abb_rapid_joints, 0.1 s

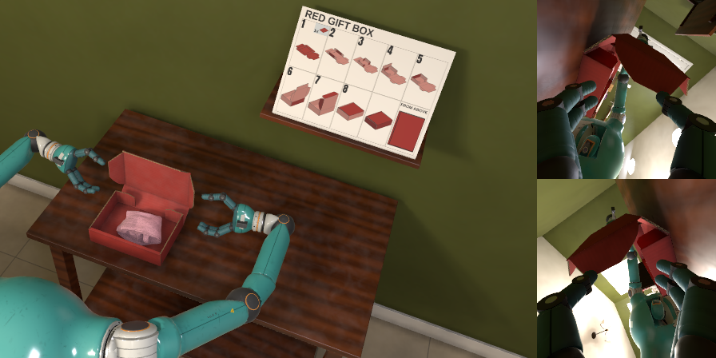R joints 83 53 -27 46 145 -98 117, 611 -195 95, -16 99 -5, -43 -12 -90, 81, tips 0 -50 146, 12 48 147, -12 48 147. L joints 79 53 -27 57 144 -89 119, 604 156 96, -15 -99 -6, 41 -12 90, 81, tips 0 50 145, 12 -49 146, -12 -48 146. Torso joints 298. Base. Camera -385 -547 1455, 66 12 -74, 32 -94 13
T_ROB_R: MoveAbsJ [82.8,52.9,-27.4,45.9,145.0,-97.9,116.5], vmax, fine, tool0;
T_ROB_R: g_MoveTo 80.6;
T_ROB_R: Set_thumb [0.0,-49.5,145.5];
T_ROB_R: Set_index [11.5,48.1,146.5];
T_ROB_R: Set_middle [-11.5,48.2,146.7];
T_ROB_L: MoveAbsJ [79.4,52.7,-26.6,56.9,144.2,-89.2,119.3], vmax, fine, tool0;
T_ROB_L: g_MoveTo 81.2;
T_ROB_L: Set_thumb [0.0,49.9,145.2];
T_ROB_L: Set_index [11.5,-48.5,146.4];
T_ROB_L: Set_middle [-11.5,-48.2,146.1];
Set_torso [298.1];
Set_base [0.0,0.0,0.0];

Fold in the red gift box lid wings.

T_ROB_R: MoveAbsJ [82.8,52.7,-27.4,46.3,144.9,-97.5,116.7], vmax, fine, tool0;
T_ROB_R: g_MoveTo 80.9;
T_ROB_R: Set_thumb [0.0,-49.8,145.5];
T_ROB_R: Set_index [11.5,48.5,146.5];
T_ROB_R: Set_middle [-11.5,48.6,146.7];
T_ROB_L: MoveAbsJ [79.5,52.6,-26.6,57.1,144.0,-89.0,119.3], vmax, fine, tool0;
T_ROB_L: g_MoveTo 81.9;
T_ROB_L: Set_thumb [0.0,49.7,145.2];
T_ROB_L: Set_index [11.5,-48.9,146.4];
T_ROB_L: Set_middle [-11.5,-48.6,146.1];
Set_base [-0.1,0.1,0.0];
